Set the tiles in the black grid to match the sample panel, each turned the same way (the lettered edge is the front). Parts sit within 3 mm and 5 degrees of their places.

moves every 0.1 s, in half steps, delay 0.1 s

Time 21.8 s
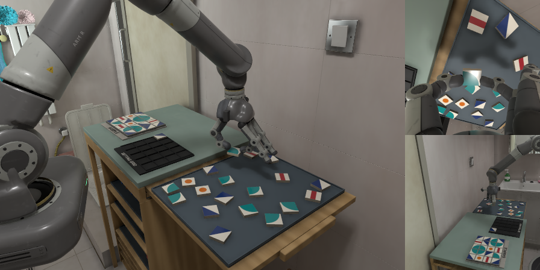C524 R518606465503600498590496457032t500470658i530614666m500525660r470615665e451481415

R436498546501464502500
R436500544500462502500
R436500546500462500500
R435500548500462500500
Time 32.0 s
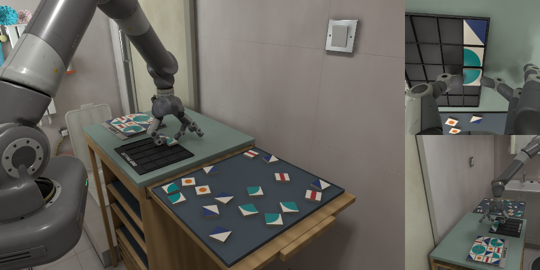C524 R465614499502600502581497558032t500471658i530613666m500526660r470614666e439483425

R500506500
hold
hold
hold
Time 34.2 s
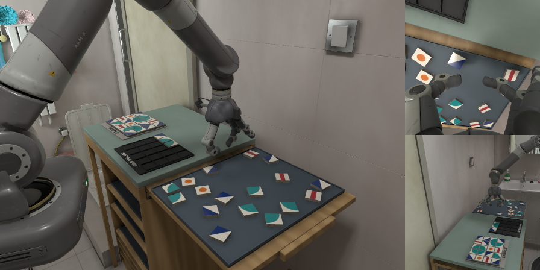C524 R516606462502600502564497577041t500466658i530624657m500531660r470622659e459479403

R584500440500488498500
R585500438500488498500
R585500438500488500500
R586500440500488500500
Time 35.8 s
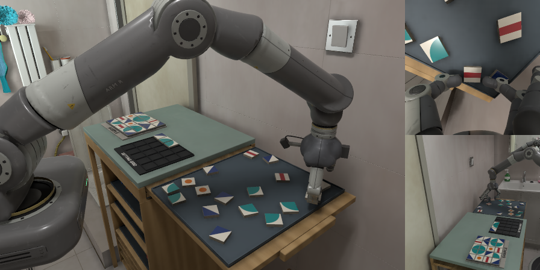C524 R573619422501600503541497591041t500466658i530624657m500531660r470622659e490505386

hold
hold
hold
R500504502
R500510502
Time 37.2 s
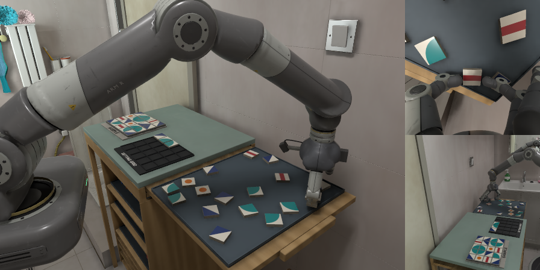C524 R573621422501600503541497591035t500470658i530624657m500528660r470621660e491506387

Rt500504500m500495500r500503497
Rt500498500m500498500
Rt500499499i500497503m500497498r500502498
Ri500494505r500500499
R500498500t500502499i500493506m500497499r500499500
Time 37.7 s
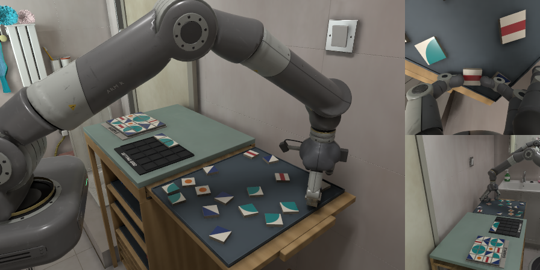C524 R573621422501600503541497591032t500470658i530623658m500525660r470620661e491506387

R498492500i500494505
R498476501i500494504r500502498
R493456504r500503497
R475440517500504500500i500497502
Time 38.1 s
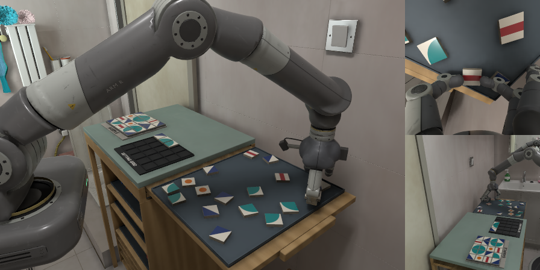C524 R572618423501600503541497591032t500470658i530615665m500525660r470614666e489503387

R453436532500508500500
R432452545500512500500
R420478553500514502500
R414494558500514502500
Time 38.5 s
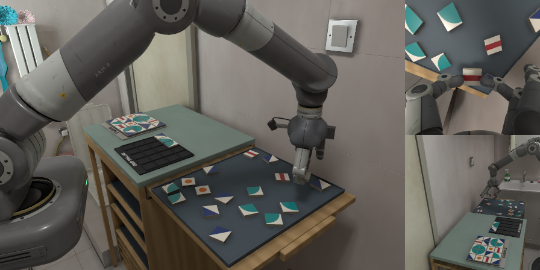C524 R560606431502600503547496588032t500470658i530613666m500525660r470613667e479491390

R412498559500514502500
R412498559500514502500
R412500559500512500500
R412500559500512500500
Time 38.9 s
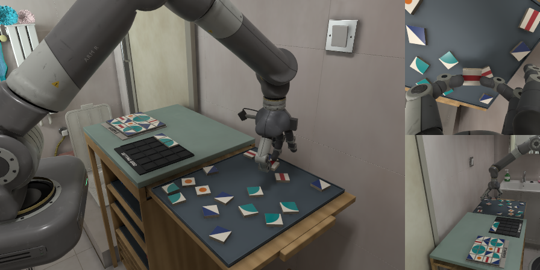C524 R541606444502600503557496582032t500470658i530613666m500525660r470613667e469483396

R412498559500514502500
R414500558500514502500
R414500558500514502500
R412498557500514502500
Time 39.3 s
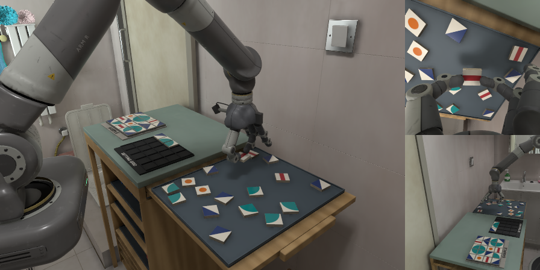C524 R521606457502600502565497576032t500470658i530613666m500525660r470613667e459479402

R412498559500512500500
R414500560500512500500
R412500559500514502500
R412500557501514502500
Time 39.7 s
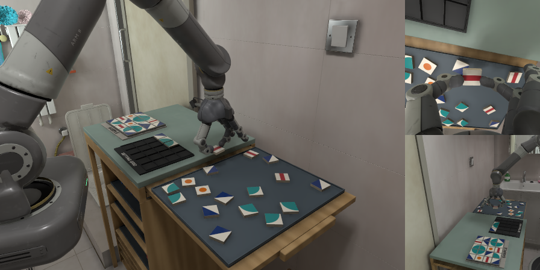C524 R502606470502600502573497568032t500470658i530613666m500525660r470612667e450477408

R414500558502512500500
R414502558500512500500
R417504556500510500500
R429512549500506500500
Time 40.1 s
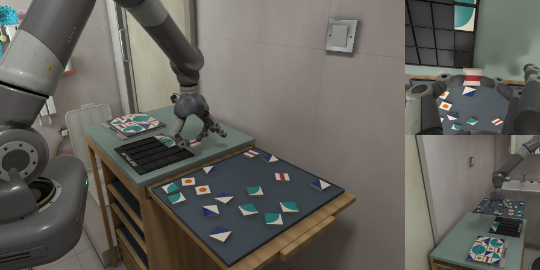C524 R482606483502600502580497561032t500470658i530613666m500525660r470612667e442476415

R444520536
R466524521
R488522509
R498512501
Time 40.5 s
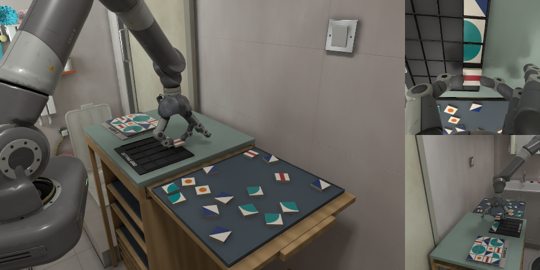C524 R472611490503600501581497559032t500470658i530613666m500525660r470612667e440479420

hold
hold
hold
hold
R500506500
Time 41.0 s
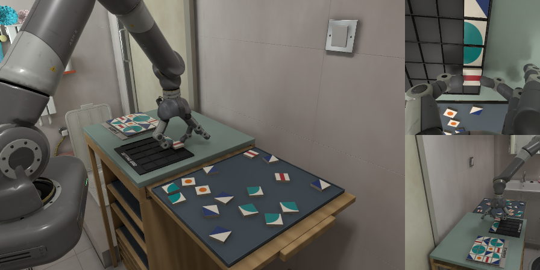C524 R472612490502600502581497559032t500470658i530613666m500525660r470612667e440479420

R500512500500502500500
R500514498
R500512498
hold
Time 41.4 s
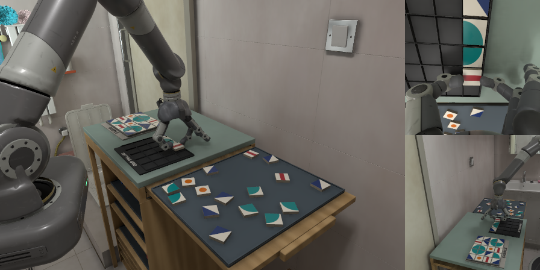C524 R472614490502600501581497559032t500470658i530613666m500525660r470612667e441480421

hold
R500500500
hold
Rt500501500m500498499r500505497
R500500500m500499500r500502499
R500502500t500499500m500501500r500499500
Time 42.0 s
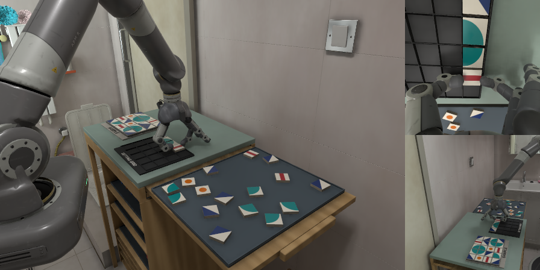C524 R472615490502600502581497559032t500470658i530613666m500525660r470615666e441480421

Rt500498500m500503500r500497502
R500496498t500496500m500504500r500499501
R503482495i500505496m500505500r500506496
R511468490i500508494r500508493
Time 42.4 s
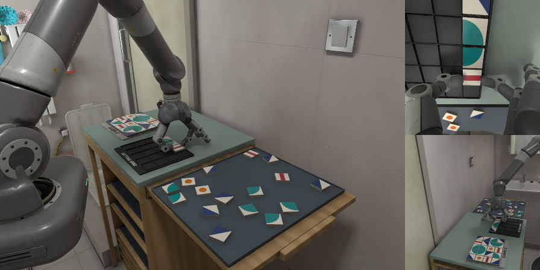C524 R472615490502600501581497559037t500468658i530613666m500528660r470614666e441479420

R527462473500506500500t500499500i500509493r500508494
R546464453500514500500i500507495r500505496
R559476440500516500500r500505496
R565490435500516500500i500502498r500504496
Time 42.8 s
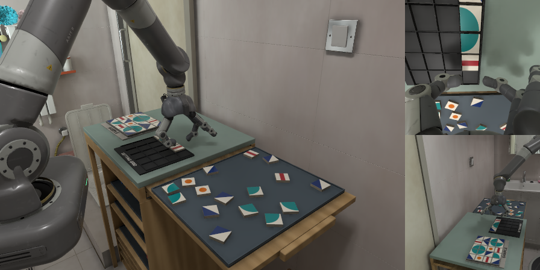C524 R480607482503600502585496553041t500467658i530623658m500531661r470621660e442475413

R567500434500518500500
R566504431500518502500r500503497
R562518437500518500500r500503497
R554534447500516500500
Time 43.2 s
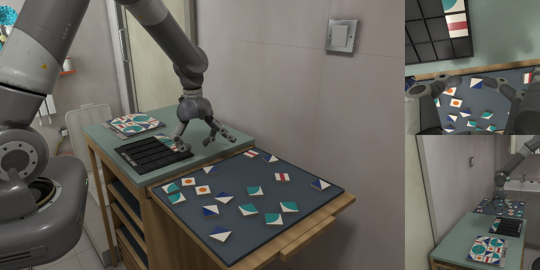C524 R494607468503600502591497541041t500466658i530624657m500531661r470621661e446474407

R535546463498510500500
R522548478r500503497
R506538491500502500500
R500524498r500503497
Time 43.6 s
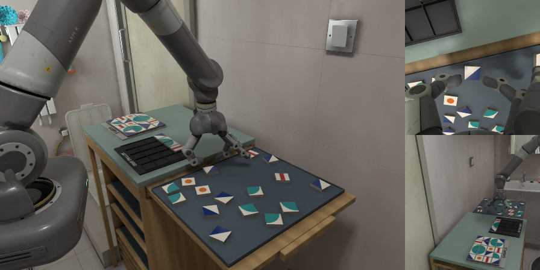C524 R501617460502600501594497535041t500466658i530624657m500531661r470619662e452478409

R500512500r500503497
Rr500503497
Rr500503497
hold
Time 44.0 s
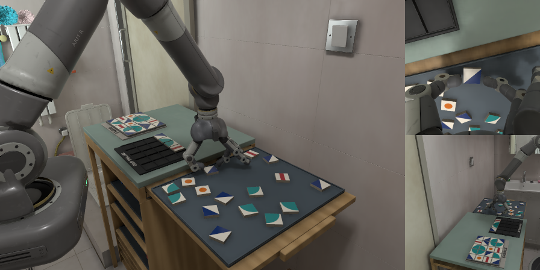C524 R501619460502600501594497535041t500466658i530624657m500531661r470616664e453479410

Rr500505496
R500504500
R500508500r500505496
R500510500r500505496
R500508498r500504496
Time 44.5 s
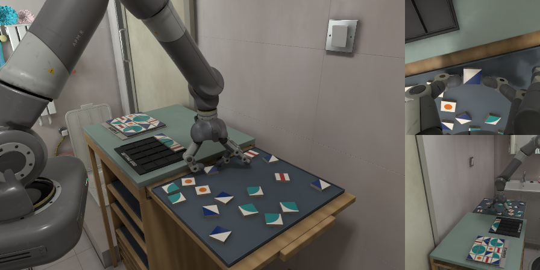C524 R501621460502600501594497535041t500466658i530624657m500531661r470621661e453479410

R500504498
Rr500504496
Rr500503497
hold
R500500500t500505500m500495500r500504496
Rt500506500
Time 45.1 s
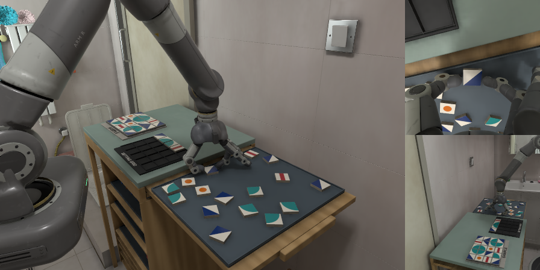C524 R501621460503600501594497535041t500467658i530624657m500531661r470620661e454480410

Rm500494500
Rt500504500m500494500
Rt500499500m500499500
Rt500499499i500498502m500497498r500503497
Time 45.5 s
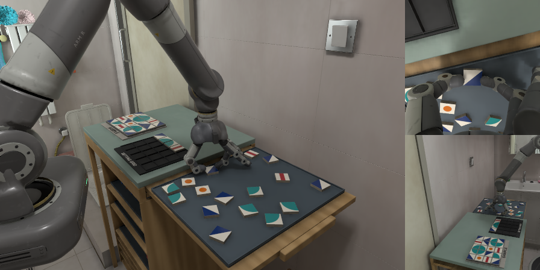C524 R501621460503600501594497535032t500471658i530624657m500526661r470620661e454480410

Ri500495505r500501499
R500498500t500502499i500493505m500496498
R500492500i500494505m500497499r500501499
R500478502500498498500i500496503r500501499
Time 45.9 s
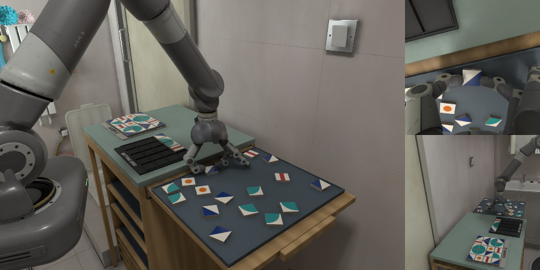C524 R501621460503600501594497535032t500470658i530617663m500525660r470617663e453479410

R497464505t500502499i500496503
R484448515500490500500
R469438526500482502500
R453450542498480500500
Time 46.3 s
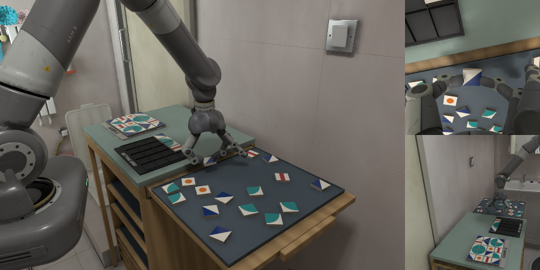C524 R498610464503600502591497542032t500470658i530614665m500525660r470615665e448475407

R440472556498478500500
R434492560500476502500
R437504557500478502500
R448514545500488500500
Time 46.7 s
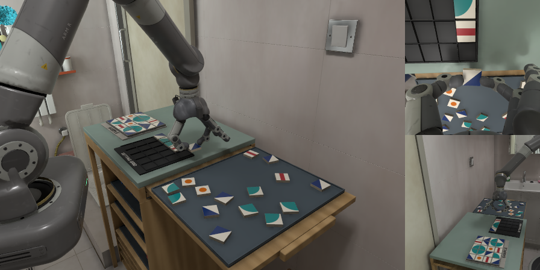C524 R484607476502600501582497557032t500470658i530614665m500525660r470615665e443474410

R461522534500496500500
R479522520500498500500
R492520508
R498510501502500500500
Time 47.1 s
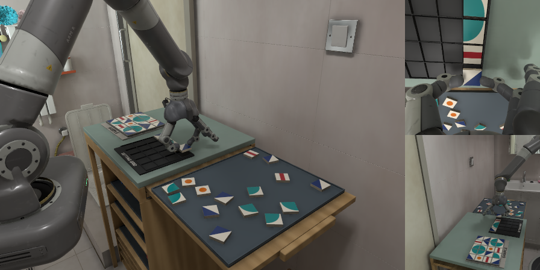C524 R478612481503600501581497559032t500470658i530614665m500525660r470615665e442477415

hold
hold
hold
hold
R500506500
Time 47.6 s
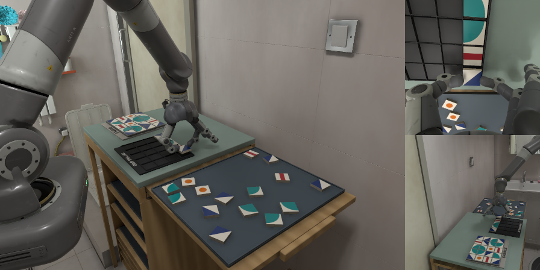C524 R478612481503600502581497559032t500470658i530614665m500525660r470615665e443477415

R500514500
R500516500
R500512498
hold
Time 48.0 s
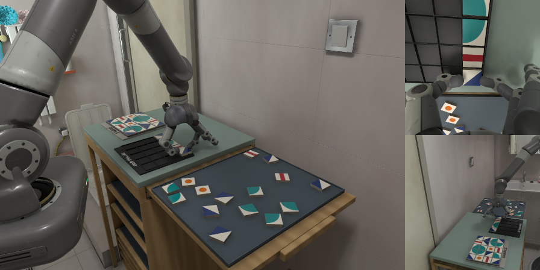C524 R478615481503600502581497559032t500470658i530614665m500525660r470615665e444478416

hold
hold
R500500500t500501500m500499500r500502499
R500502500t500499500m500499500r500501500
Rt500498500m500502500
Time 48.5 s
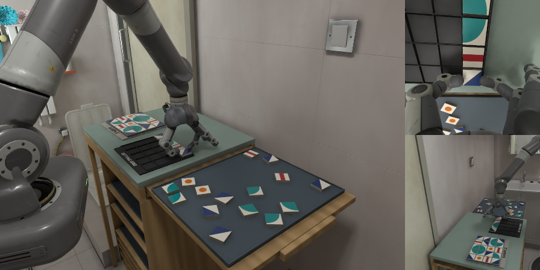C524 R478615481503600502581497559032t500470658i530614665m500525660r470616664e444478416

R500496500t500497500m500503500
R503478495t500496500i500502498m500506500r500502499
R507462481500502500500t500498500i500506495r500506495
R516458450500510500500i500508494r500507494
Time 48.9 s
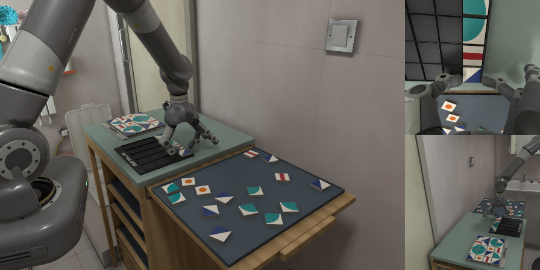C524 R479611479503600502581497558040t500467658i530616664m500530660r470617664e442476413

R527466420500520500500i500507495r500507494
R533480403500526500500i500505496
R534494399500526502500r500503497
R535500397498526501500i500502498
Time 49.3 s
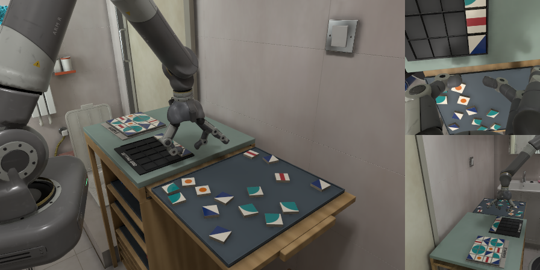C524 R486606460503600502590496543041t500467658i530623658m500531660r470624658e440469401

R535502397498526500500
R534510399500526500500
R530524406500526502500
R524542432498518501500
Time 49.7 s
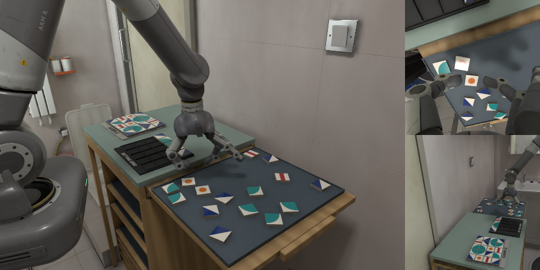C524 R493609437503600502597497524041t500467658i530625657m500531660r470624657e441466394

R514554458498508500500
R507548481
R504532493
R500514498
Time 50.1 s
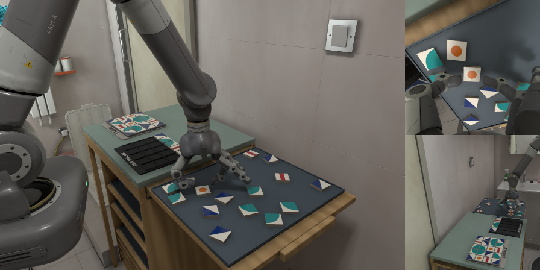C524 R495619431503600501598497520041t500467658i530625657m500531660r470625657e447470396

hold
hold
hold
R500506500500502500500
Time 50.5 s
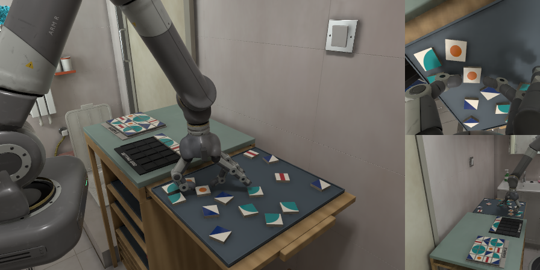C524 R495619431503600501598497520041t500467658i530625657m500531660r470625657e447470396

R500510500
R500512500
R500510500
hold
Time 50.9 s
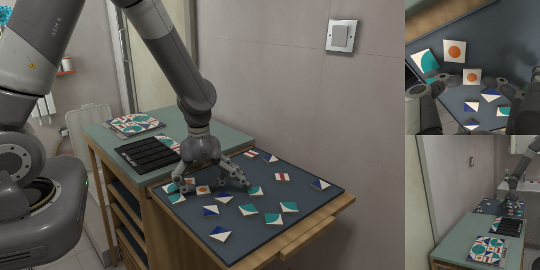C524 R495621431503600500598497519041t500467658i530625657m500531660r470625657e448471398

hold
hold
Rt500506500m500495500
hold
Rm500495500
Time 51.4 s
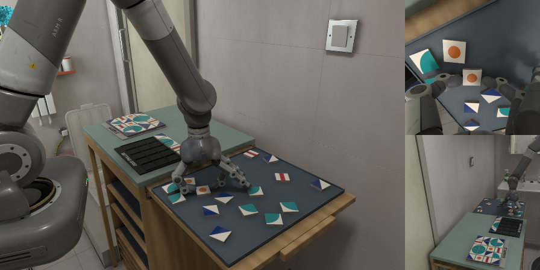C524 R495621431503600501598497519034t500470658i530625657m500528660r470625657e448471398

Rt500503500m500495500
Rt500498500m500499499
Rt500499499i500497503m500497498r500497503
Ri500494505r500494505
R498498500t500501499i500493506m500497499r500493506
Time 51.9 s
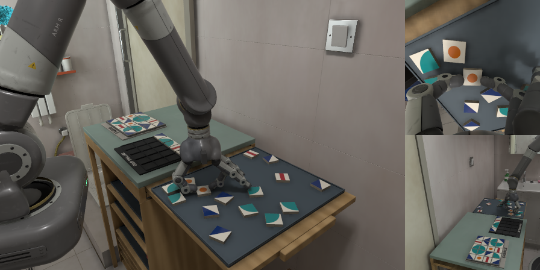C524 R495621431503600501598497519032t500470658i530623658m500526660r470623658e448471398

R498484501i500494505r500493505
R497466503i500494504r500494504
R490450514500498500500r500496503
R480436532500492500500i500497502
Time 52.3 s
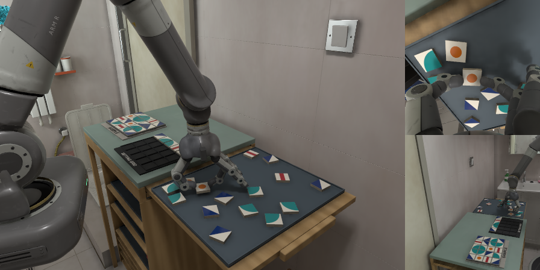C524 R495616432503600501598497519032t500470658i530615665m500525660r470614665e444468395

R465444553500488500500r500499501
R452466573500488500500
R447486584498486501500
R444496588498486501500
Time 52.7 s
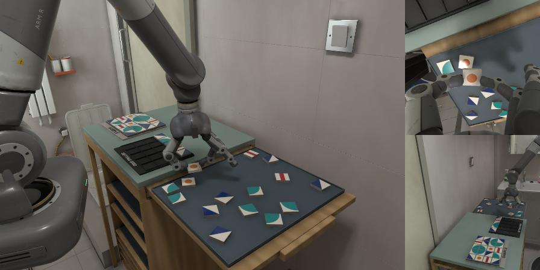C524 R486606445503600501596496528032t500470658i530613666m500525660r470614666e437466396

R442500587500486500500
R443500585502486500500
R445500586502486500500
R443500585502484500500
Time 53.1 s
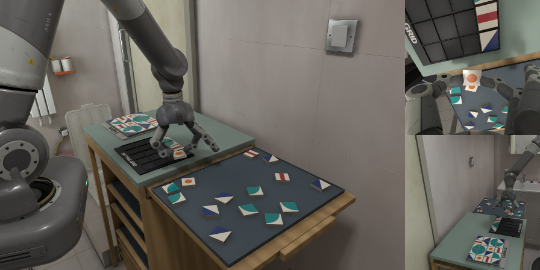C524 R473606465503600501592497538032t500470658i530613666m500525660r470614666e435468405

R443500585500484500500
R445500586500486500500
R445500586502486500500
R443500585502486500500
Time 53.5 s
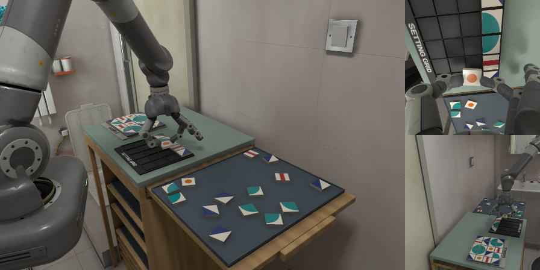C524 R461606484503600501587497549032t500470658i530613666m500525660r470614666e433473415

R443500583502486500500
R445502584502486500500
R451508575502490500500
R461518561
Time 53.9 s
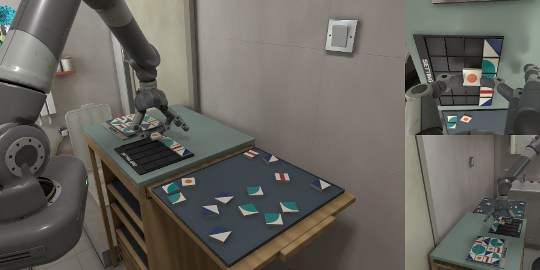C524 R448607503502600501582497557032t500470658i530613666m500525660r470614666e431479425

R474524541
R485524521
R494516507
hold
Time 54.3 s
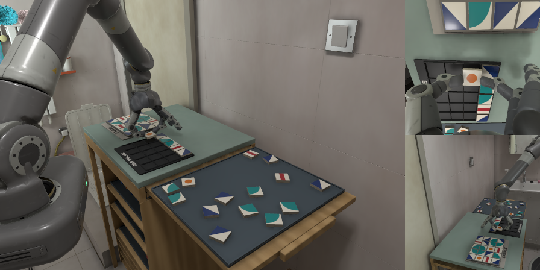C524 R443612511502600501581497558032t500470658i530613666m500525660r470614666e430484431

hold
hold
hold
R500500500
